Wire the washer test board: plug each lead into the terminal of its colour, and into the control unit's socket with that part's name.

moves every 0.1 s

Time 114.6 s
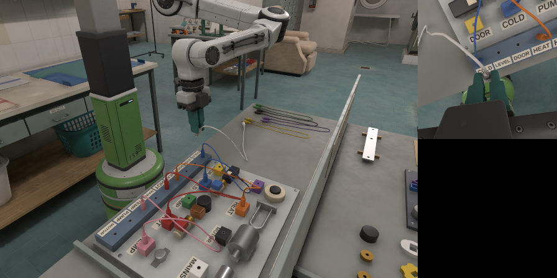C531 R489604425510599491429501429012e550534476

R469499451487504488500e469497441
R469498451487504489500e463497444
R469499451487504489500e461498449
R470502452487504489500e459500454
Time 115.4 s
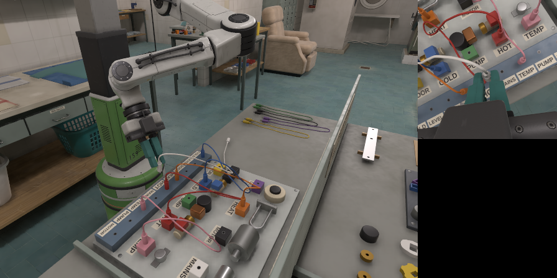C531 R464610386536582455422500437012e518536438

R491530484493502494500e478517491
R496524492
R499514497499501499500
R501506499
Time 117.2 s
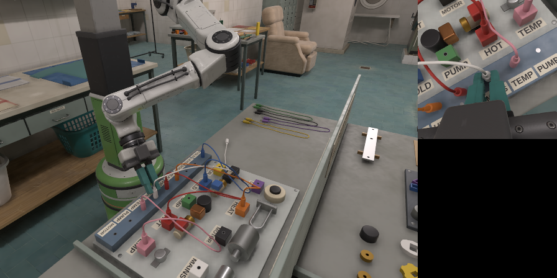C531 R462626382540576448421500439012e509546436

R500512502
hold
hold
R500503502
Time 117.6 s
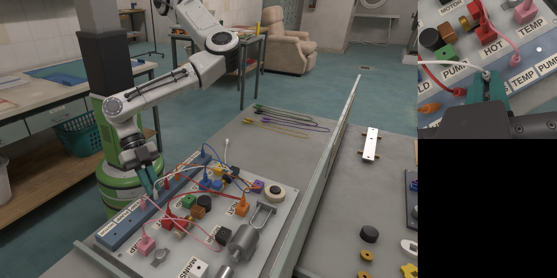C531 R462627382540575448421499439012e509546436

R500499502
R500498502
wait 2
R500499500500500500500
hold
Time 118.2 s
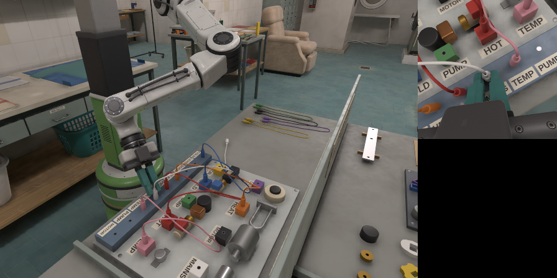C531 R462627382539577449420500439012e510546437

hold
hold
R500500500
hold
hold
hold
R500500500500500500510
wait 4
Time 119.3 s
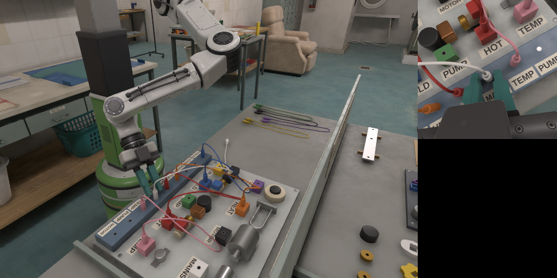C531 R462627382539577449420500439022e510546437

hold
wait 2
R498494503
R497488506
R496478510502501501500
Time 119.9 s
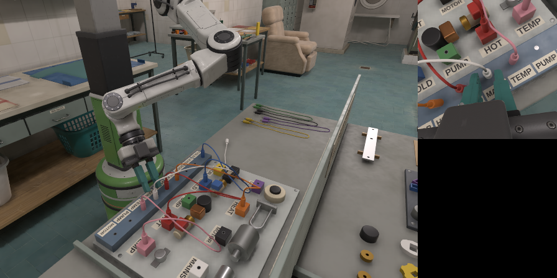C531 R461624383538577449420500440022e510546437

R497471513505503503500e513482501
R500464516508505505500e522475505
R505462518511507507500e529473511
R512467522514508508500e537477520
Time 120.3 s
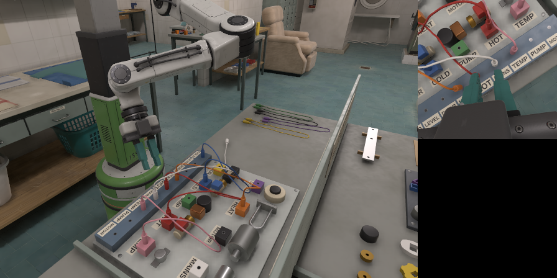C531 R462610390528586456416500446022e519537439

R519474527515508509500e540480527
R525483532515508509500e540484533
R528491535515509508500e539487537
R530497537515509507500
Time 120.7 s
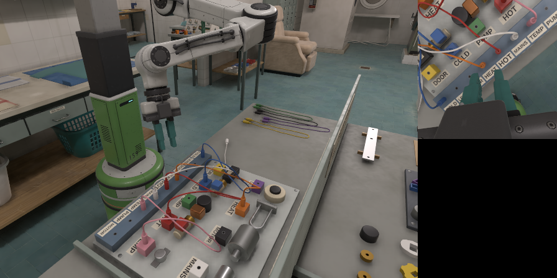C531 R472603404513596473409500458022e535530452

R531500538516509507500
R531501538516509507500
R531501539516509506500e523495538
R531501539516508505500e520492535
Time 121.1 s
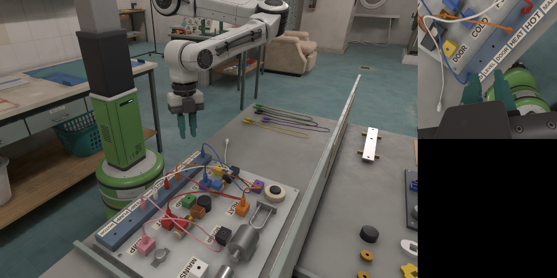C531 R485604420502600495405500470022e548528469

R531500538516508505500e517494534
R532500539517509504500e514495531
R532501539517509504500e511493527
R531504538517509503500
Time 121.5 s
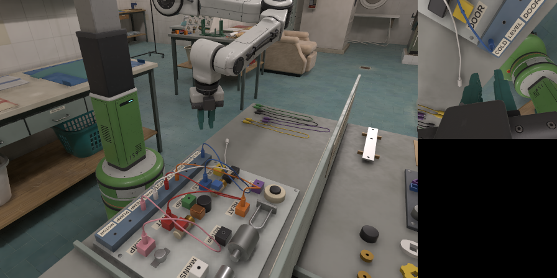C531 R498604436496598518402500482022e554525482

R531508537517509502500
R529516534517509502500
R526523531517508501500
R522530527517508501500
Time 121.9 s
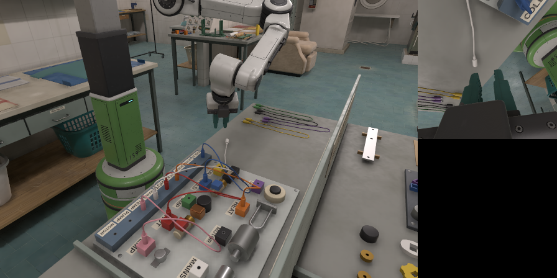C531 R510612450497591542400500494022e555527488

R518534523516508500500e494516488
R515533518513507500500
R511528513509506500500
R507520508505503500500
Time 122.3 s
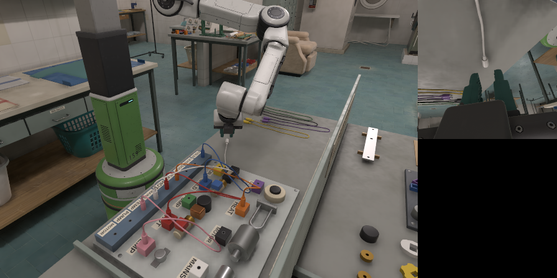C531 R515625457501582557400499503022e553534484

R503512504
R502505502
hold
hold
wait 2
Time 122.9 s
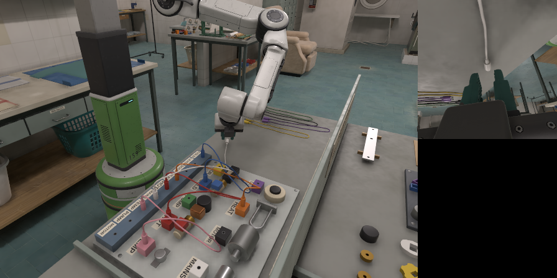C531 R516627458502582557400500503022e553536484

R500501502502501499500
R500503505505502499500
R499507510509503499500
R500509514512503499500
